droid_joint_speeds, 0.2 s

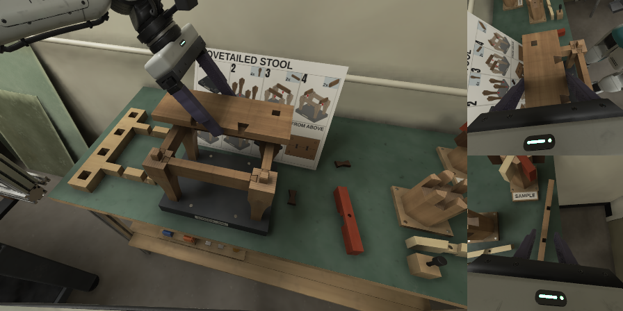R joints 96 117 -100 92 -93 60 1, 289 -717 140, 38 -18 -91, -43 -90 0, 48. L joints 98 33 -94 81 -54 71 -58, 503 36 249, -12 -56 -82, -98 21 0, 104. Torso joints 371. Base. Head 2 52. Camera 145 3 553, 62 2 -79, 3 -100 0

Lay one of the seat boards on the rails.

[0.00, 0.00, 0.00, 0.00, 0.00, 0.00, 0.00, 0.63, -0.04, 0.00, -0.01, 0.01, -0.02, -0.03, -0.01, 0.27, 0.000, 0.000, 0.000, 0.00, 0.00, 0.00]
